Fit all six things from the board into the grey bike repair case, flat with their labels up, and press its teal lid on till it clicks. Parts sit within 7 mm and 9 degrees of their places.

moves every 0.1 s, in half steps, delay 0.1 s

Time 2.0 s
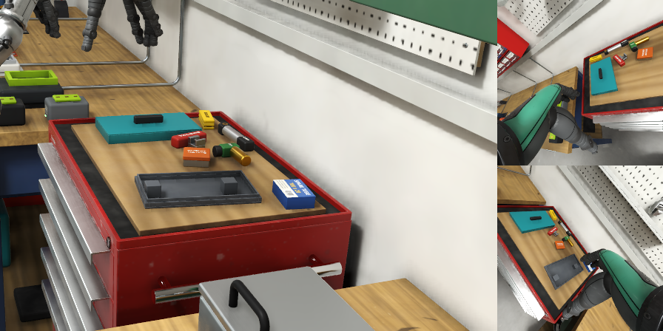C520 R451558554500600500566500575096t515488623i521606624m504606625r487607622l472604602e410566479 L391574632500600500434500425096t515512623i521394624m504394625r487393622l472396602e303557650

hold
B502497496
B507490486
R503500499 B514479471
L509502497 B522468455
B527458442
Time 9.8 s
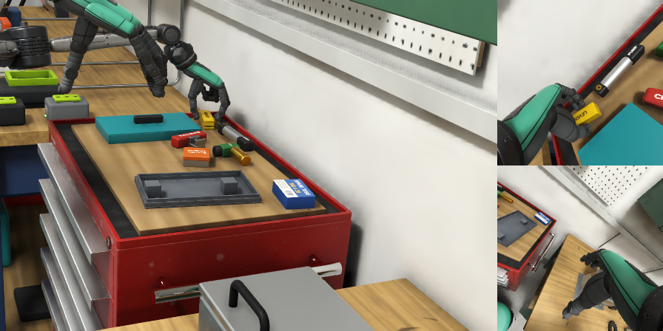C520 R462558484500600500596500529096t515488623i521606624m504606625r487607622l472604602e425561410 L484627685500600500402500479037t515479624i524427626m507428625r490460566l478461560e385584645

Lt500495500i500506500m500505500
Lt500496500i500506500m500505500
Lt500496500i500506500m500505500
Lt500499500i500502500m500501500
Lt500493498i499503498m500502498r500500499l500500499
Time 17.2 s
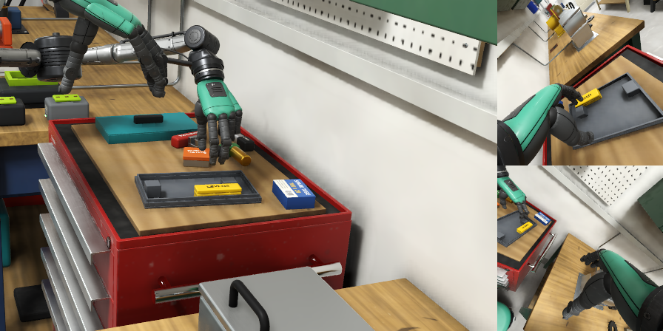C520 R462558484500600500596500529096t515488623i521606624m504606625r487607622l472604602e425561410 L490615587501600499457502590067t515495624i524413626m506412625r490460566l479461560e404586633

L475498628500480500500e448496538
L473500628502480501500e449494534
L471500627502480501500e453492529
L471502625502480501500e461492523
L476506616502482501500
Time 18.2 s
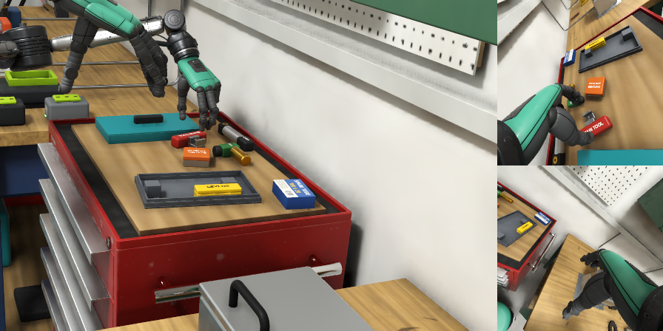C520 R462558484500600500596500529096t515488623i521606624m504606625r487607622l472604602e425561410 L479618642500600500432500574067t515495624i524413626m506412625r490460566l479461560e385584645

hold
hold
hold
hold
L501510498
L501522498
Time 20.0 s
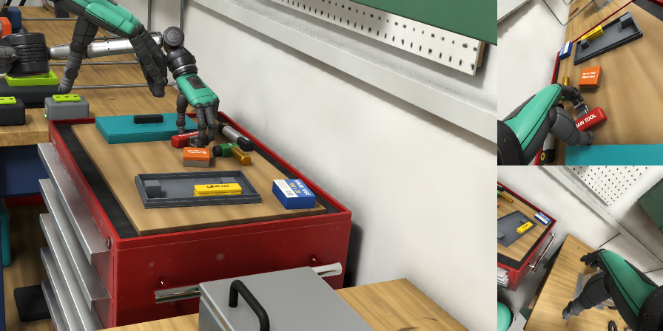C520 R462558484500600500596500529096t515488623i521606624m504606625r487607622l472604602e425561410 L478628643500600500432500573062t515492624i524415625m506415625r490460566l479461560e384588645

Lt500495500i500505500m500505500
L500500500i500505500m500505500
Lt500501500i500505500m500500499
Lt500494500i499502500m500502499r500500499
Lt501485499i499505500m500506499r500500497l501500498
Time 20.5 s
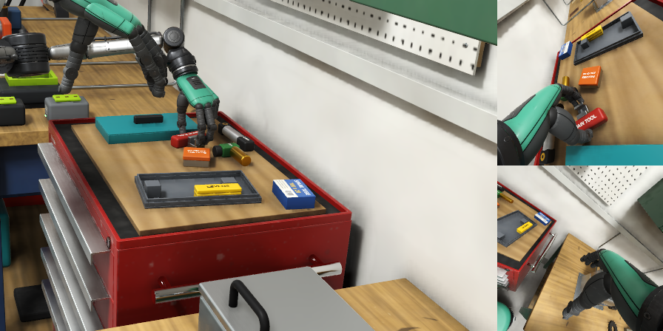C520 R462558484500600500596500529096t515488623i521606624m504606625r487607622l472604602e425561410 L479628643500600500432500573056t515490624i524420625m506419625r490460566l479461560e384588645

Lt501479497i499507499m500509498
Li499508499r500500497l501500497
Lt501480497i499510499m500511498r500500497l501500497
Lt501481497
L500494500r500500497l500500498
L500486500r500499497l500500498
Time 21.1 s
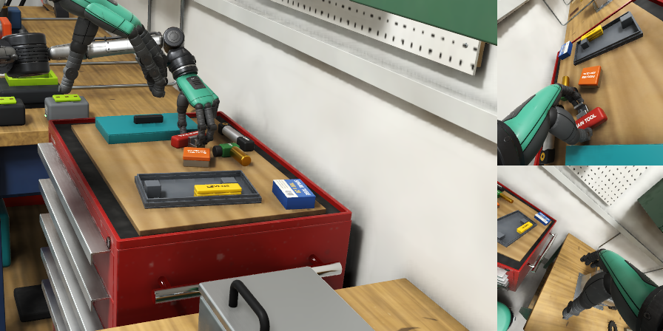C520 R462558484500600500596500529096t515488623i521606624m504606625r487607622l472604602e425561410 L479628643500600500432500573053t515487624i523419625m506419625r490460562l479461556e384588645

L500470500
L499456497500498500500r500499497l500499498
L499450489500486500500e487478508
L498452480500472500500
L496462467502458501500r500499499l500499499
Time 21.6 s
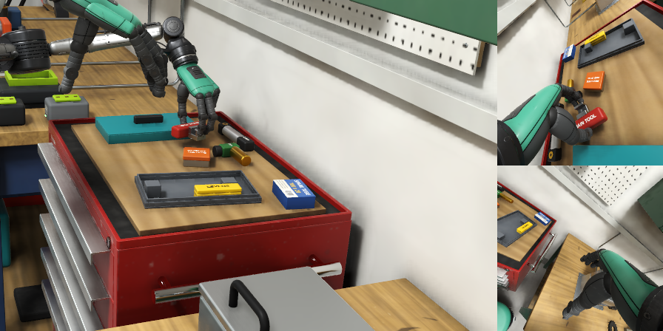C520 R462558484500600500596500529096t515488623i521606624m504606625r487607622l472604602e425561410 L479621643500600500429500571053t515487624i523419625m506420625r490459558l478460553e384586645

L496470453500448500500
L495480442500442500500
L494488437498438499500t500481497i500510499r500499499l500499499
L495494436498438499500
L497496436498438499500
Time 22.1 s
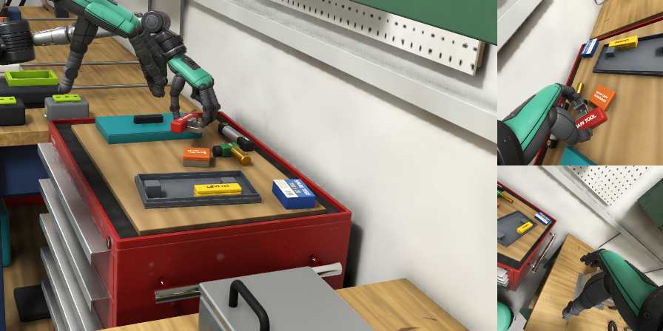C520 R462558484500600500596500529096t515488623i521606624m504606625r487607622l472604602e425561410 L478614632499600501406499534053t515487624i524420625m506420625r490458557l478459551e374583649

L497498436498440499500
L497500436498440499500
L495498436500438500500e535496490
L496498438500438500500e548494486
L497498436500438500500
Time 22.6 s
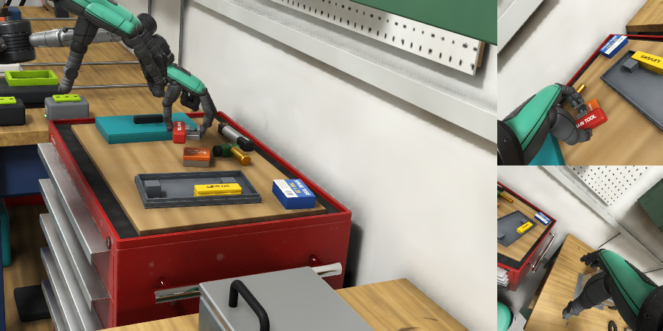C520 R462558484500600500596500529096t515488623i521606624m504606625r487607622l472604602e425561410 L477614617500600500401500488053t515488624i524420625m507420625r490458556l478458551e376582648

L496502438497438501500
L497498436497438501500
L497498436499440502500t502480497i499509499m499510498r499499500
L495498436499440502500e584496447
L495500436499440502500e578478445
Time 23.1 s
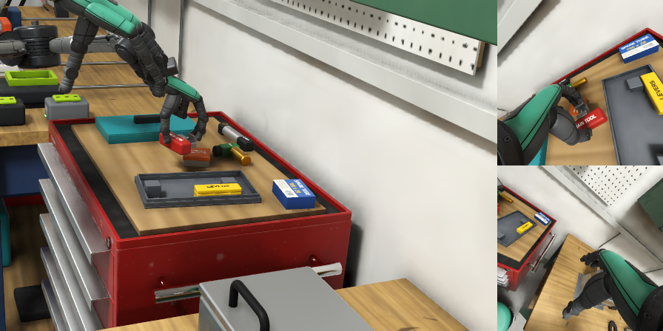C520 R462558484500600500596500529096t515488623i521606624m504606625r487607622l472604602e425561410 L476614600500600499424500435053t515488624i524420625m506420625r490458556l478458551e393582641

L495500436500438500500e575458440
L497500436500438500500e570444438
L497498436499440502500e563428432
L497500436499440502500e555416425
L496502438500438500500e546418420
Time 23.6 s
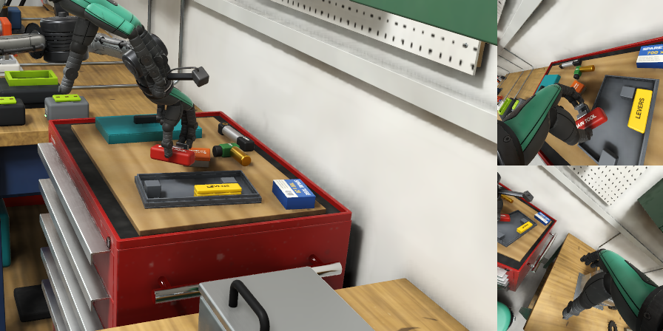C520 R462558484500600500596500529096t515488623i521606624m504606625r487607622l472604602e425561410 L475614584500600500467500406053t515488624i524420625m506420625r489457556l478458551e411572626

L496506440498438499500e540440420
L495510442498442499500e535460423
L495514448498448499500e530476430
L498514460500462500500e521490448
L500510473500474500500e515498465
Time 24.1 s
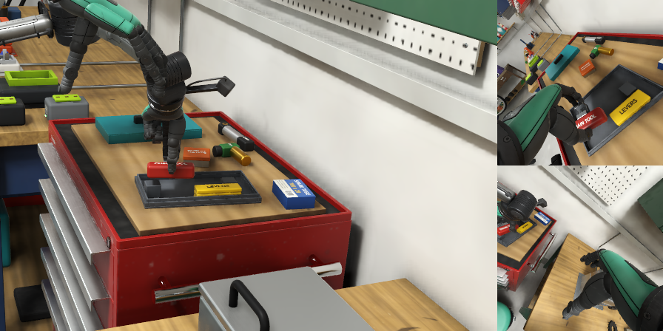C520 R462558484500600500596500529096t515488623i521606624m504606625r487607622l472604602e425561410 L474616571501600500513500401053t515488624i524420625m506420625r489457556l478458551e421558607

L498508485499486502500e504496480
Le502490488
hold
L498498499498500499500
hold
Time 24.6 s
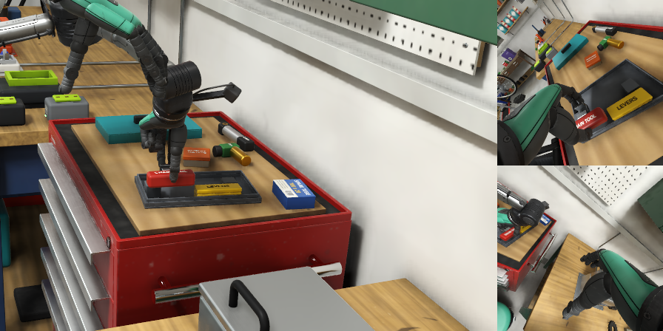C520 R462558484500600500596500529096t515488623i521606624m504606625r487607622l472604602e425561410 L474618566500600500529500404053t515488624i524420625m506420625r489457556l478458551e423557601

hold
hold
L503502503501502503500
L505508504e501492490
L504514501e501492490
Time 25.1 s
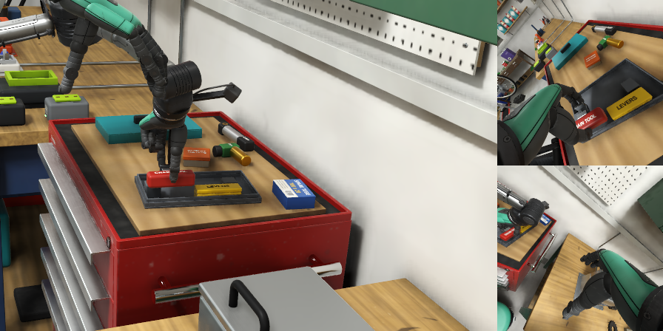C520 R462558484500600500596500529096t515488623i521606624m504606625r487607622l472604602e425561410 L474619566500600500529500404053t515488624i524420625m506420625r489457556l478458551e423557601

L500520500e502496492
L500524500e502500494
L500526500e500494492
L500524500e501494490
L500516500e500492492
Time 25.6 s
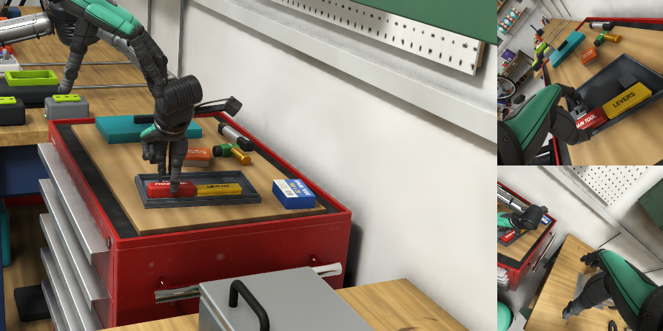C520 R462558484500600500596500529096t515488623i521606624m504606625r487607622l472604602e425561410 L474625566499600500529500404053t515488624i524420625m506420625r489457556l478458551e423556599

hold
hold
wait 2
L500500500t500485498i499507499m500508498
L500502500t500495500i500502500m500503500
Lt500501500i500499500m500499500
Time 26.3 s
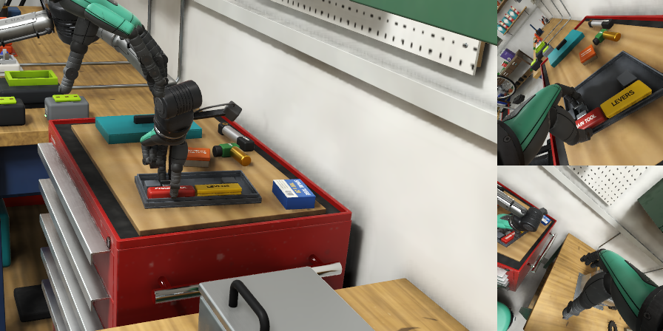C520 R462558484500600500596500529096t515488623i521606624m504606625r487607622l472604602e425561410 L474626566500600500529500404053t515488624i524420625m506420625r489457556l478458551e423555598

Lt500501500
Lt500501500i500498500m500498500
Lt500502500i500497500m500498500
Lt500505500i500495500m500495500r500501501l500501501
Lt500504500r500500503
Lr500501504l501502505
L500492500r501503505l501501503
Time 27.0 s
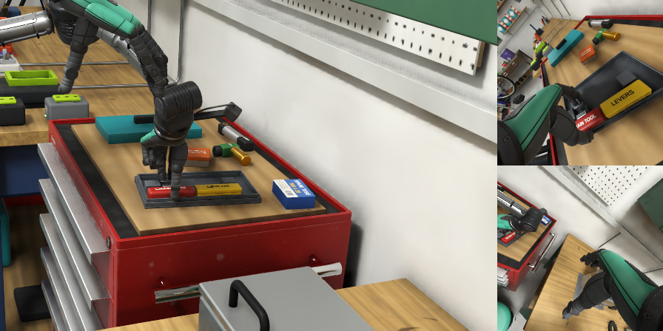C520 R462558484500600500596500529096t515488623i521606624m504606625r487607622l472604602e425561410 L474627566500600500529500404064t515494624i524414625m506414625r490458557l478459552e424555598

L500478500m500499500r500502506l501501506
L500462508
L502450520500502500500r500499503l501501504
L507452544500508500500t500499500r500500502l500500502
L512462575500512500500e474474544
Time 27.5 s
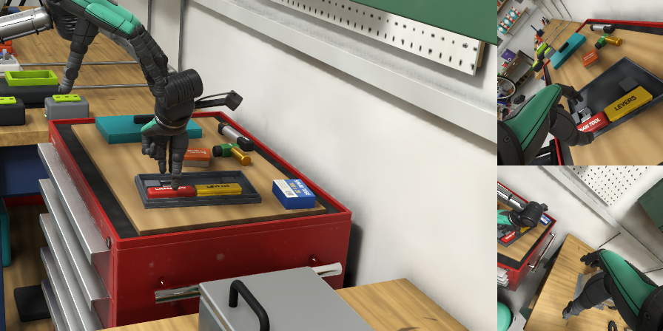C520 R462558484500600500596500529096t515488623i521606624m504606625r487607622l472604602e425561410 L474621568500600500528500404066t515494624i524413625m506413625r490460565l479461559e422553600

L516480603500514500500e466466550
L521490620500514500500e460470555
L521496626500516500500l501500500e461484559
L521502628500516500500e462500561
L519506619501516498500e467512559
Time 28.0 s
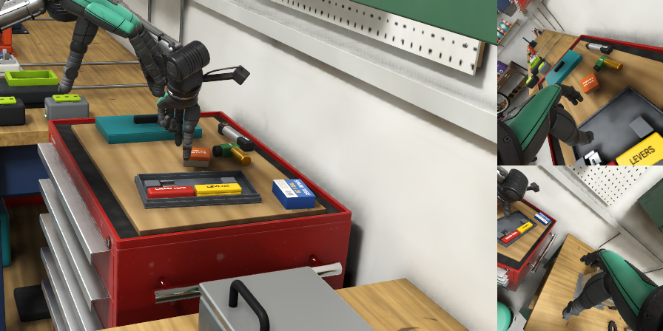C520 R462558484500600500596500529096t515488623i521606624m504606625r487607622l472604602e425561410 L479615593499600500517500401065t515494624i524413625m506413625r490460566l478461560e414546612

L518512604501512498500e472518550
L513514579501510498500
L509512557503506499500
L506506533503504499500
L502504513
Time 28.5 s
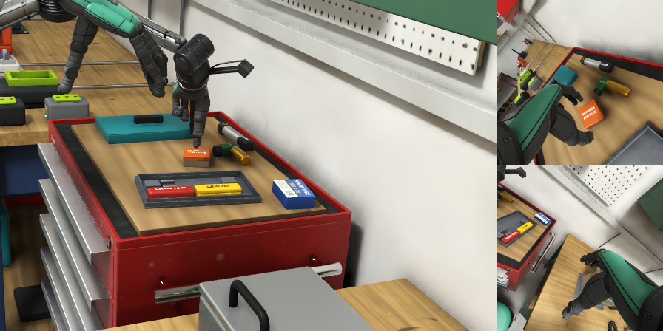C520 R462558484500600500596500529096t515488623i521606624m504606625r487607622l472604602e425561410 L483618616500600500507500400065t515494624i524413625m506413625r490460566l479461560e407549623

hold
L498500499500500500500
hold
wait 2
L501510498
L501522498
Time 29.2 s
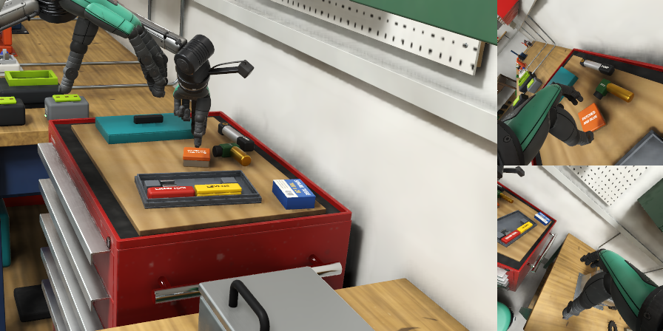C520 R462558484500600500596500529096t515488623i521606624m504606625r487607622l472604602e425561410 L483618618500600500506500400065t515494624i524413625m506413625r490460566l479461560e407550624

L500532500501500503500
L502534501
L502532501
L500524500
L498512499
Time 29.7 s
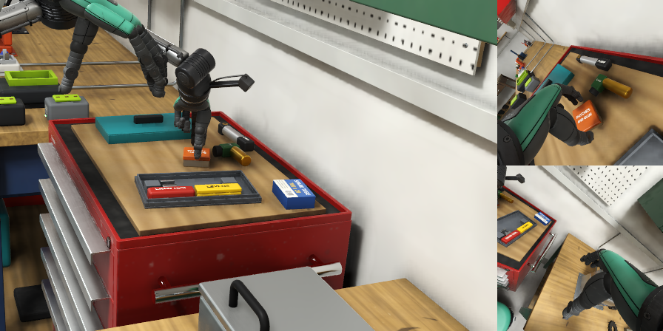C520 R462558484500600500596500529096t515488623i521606624m504606625r487607622l472604602e425561410 L483625618499600500506501400065t515494624i524413625m506413625r490460566l479461560e409553624

L498504499
hold
hold
L500500500t500495500i500505500m500505500
L500502500
Lt500495500i500505500m500505500
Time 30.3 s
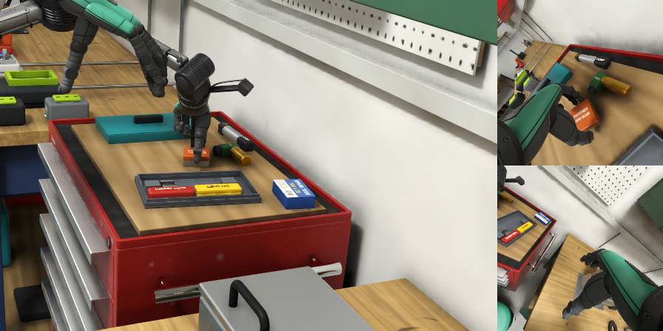C520 R462558484500600500596500529096t515488623i521606624m504606625r487607622l472604602e425561410 L483627618499600501506501400065t515493624i524413625m506413625r490460566l479461560e409554624

Lt500495500i500505500m500505500
Lt500501500i500505500m500505500
Lt500498500i500501500m500501500
Lt500492500i499502500m500502500r500500499l500500499
Lt501484499i499504500m500503499r500500497l500500497
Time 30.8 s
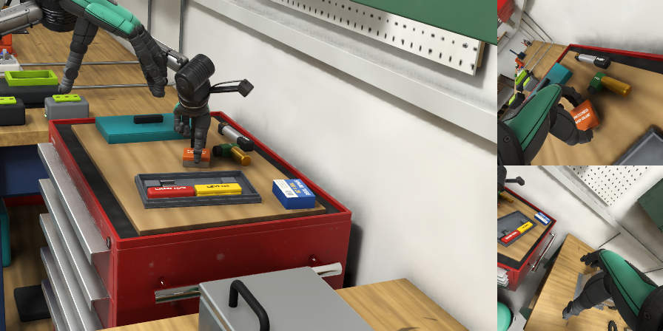C520 R462558484500600500596500529096t515488623i521606624m504606625r487607622l472604602e425561410 L483627618499600501506501400056t515491624i524420625m506420625r490460566l479461560e409554624

Lt501484499i499506500m500505499l501500497
Lt501485498i500508499m500508498r500500497
Li500509499r500500497l501499498
L500496500l500500498
L500492500i499508499r500500497l500500498
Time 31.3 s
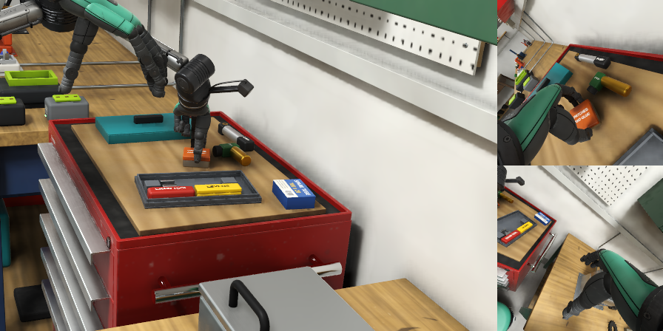C520 R462558484500600500596500529096t515488623i521606624m504606625r487607622l472604602e425561410 L483627618499600501506501400053t515488624i524420625m506419625r490460562l479460556e409554624

L500480500t501485498m500507499r500499497l500500498
L498466499
L499458497500504500500r500499497l500499498e490476499
L496456492500510500500
L491458481500524500500
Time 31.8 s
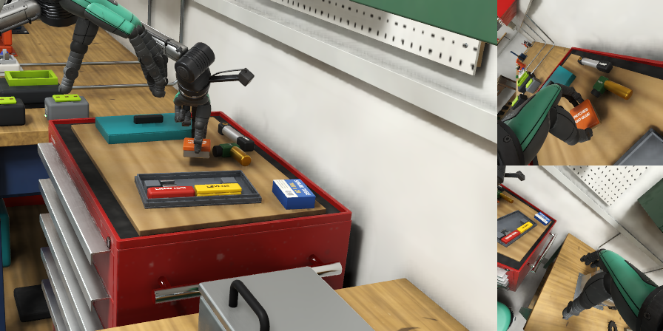C520 R462558484500600500596500529096t515488623i521606624m504606625r487607622l472604602e425561410 L483621618499600501504501400053t515488624i524420625m506419625r490459558l478460553e408552624

L485462466500538500500r500499499l500499499
L481470452500552500500
L476480444500558500500
L474490437498560499500r499499499e461482523
L472496435498560499500e467486519
